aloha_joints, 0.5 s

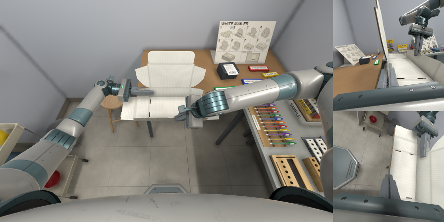R joints 77 39 -106 134 41 -62 14, 476 -60 953, 31 38 -87, 94 -1 33, 2. L joints 35 25 -34 66 122 -74 -89, 644 74 960, -1 -100 -10, -100 1 3, 2. Torso joints 824. Base. Head -1 56. Camera 127 -1 1537, 56 -1 -83, -1 -100 0
[0.605, 0.443, -0.587, 1.155, 2.136, -1.293, -1.562, 0.02, 1.347, 0.689, -1.856, 2.344, 0.712, -1.077, 0.237, 0.02, 0.824, 0.000, 0.000, 0.000, -0.014, 0.974]

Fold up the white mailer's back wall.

[0.602, 0.435, -0.575, 1.133, 2.140, -1.305, -1.611, 0.00, 0.992, 0.643, -1.972, 2.311, -0.189, -1.297, 0.331, 0.00, 0.825, 0.000, 0.000, 0.000, -0.014, 0.974]
